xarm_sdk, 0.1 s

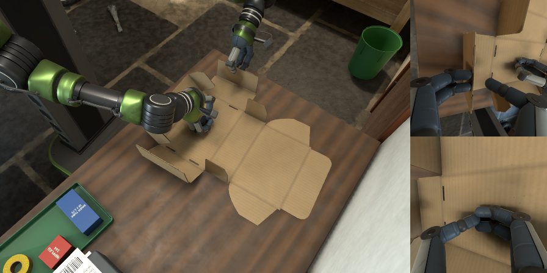R 548 57 8, 26 37 -89, 11 -93 -35, 0, tips 0 -7 128, 12 3 130, -12 1 125. L 545 217 71, 6 -38 -92, -3 -93 38, 22, tips 0 19 128, 12 -20 130, -12 -20 130. Base. Camera 799 -376 745, -27 44 -86, 85 53 1
right.set_servo_cartesian([548.4, 56.7, 7.7, -158.5, -16.5, 0.3])
right.set_gripper_position(0)
right.move_thumb(0.0, -6.7, 127.8)
right.move_index(11.5, 3.0, 130.4)
right.move_middle(-11.5, 0.8, 124.7)
left.set_servo_cartesian([544.6, 216.6, 70.6, 157.9, -4.0, -0.1])
left.set_gripper_position(145)
left.move_thumb(0.0, 19.0, 127.9)
left.move_index(11.5, -19.6, 129.8)
left.move_middle(-11.5, -19.7, 129.9)
base.move(0.0, 0.0, 0.0)

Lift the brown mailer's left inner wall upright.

right.set_servo_cartesian([544.4, 57.7, -6.8, -157.3, -16.4, 0.0])
right.move_thumb(0.0, -6.1, 128.1)
right.move_index(11.5, 3.1, 130.1)
right.move_middle(-11.5, 8.1, 130.6)
left.set_servo_cartesian([545.6, 212.8, 59.3, 156.1, -3.7, 0.0])
left.set_gripper_position(119)
left.move_thumb(0.0, 17.2, 127.3)
left.move_index(11.5, -17.8, 129.6)
left.move_middle(-11.5, -17.9, 129.4)
base.move(0.1, 0.1, 0.0)
